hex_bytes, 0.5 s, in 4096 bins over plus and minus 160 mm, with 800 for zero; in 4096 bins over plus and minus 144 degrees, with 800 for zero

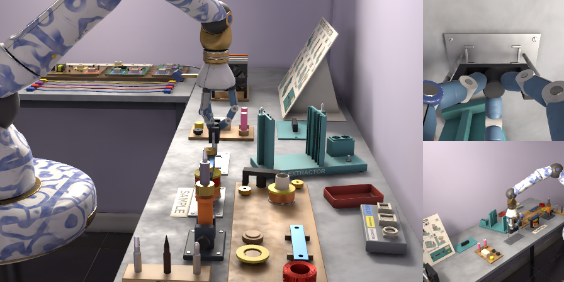R 8 418 1399, -1 100 2, 56 -1 83, 16, tips 0 -16 146, 15 8 146, -13 7 146. Camera 525, 0 31 95, 100 0 0

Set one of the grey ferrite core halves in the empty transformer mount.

7FD7EDA60800800800FE4800800800800800800800800800
